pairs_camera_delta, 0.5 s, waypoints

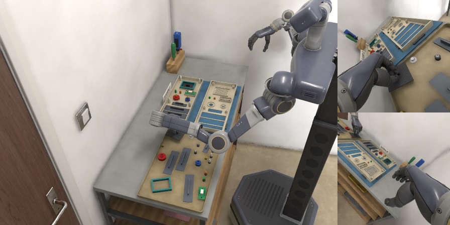R 523 -374 1884, -16 82 55, -99 -12 -11, 66, tips 14 6 125, 21 87 126, 4 87 125, -12 88 122, -28 89 109. L 35 97 1664, 10 68 72, -48 67 -57, 0, tips 15 -40 124, 24 -54 126, 6 -54 125, -10 -40 60, -21 -40 54. Base. Camera 1228, -5 -75 -66

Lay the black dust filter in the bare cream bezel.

R: position x=+1 y=+0 z=+0 grip=+1 thumb thumb_x=+0 thumb_y=+0 thumb_z=+0 index index_x=+0 index_y=+0 index_z=+0 middle middle_x=+0 middle_y=+0 middle_z=+0 ring ring_x=+0 ring_y=+1 ring_z=+0 little little_x=+1 little_y=+1 little_z=+0 | L: position x=+59 y=-84 z=+29 rotation rx=+0.1 ry=-1.7 rz=-1.7 thumb thumb_x=+1 thumb_y=-13 thumb_z=-5 index index_x=-2 index_y=+7 index_z=-3 middle middle_x=-1 middle_y=+4 middle_z=-2 ring ring_x=-1 ring_y=-2 ring_z=-4 little little_x=+0 little_y=-1 little_z=-3
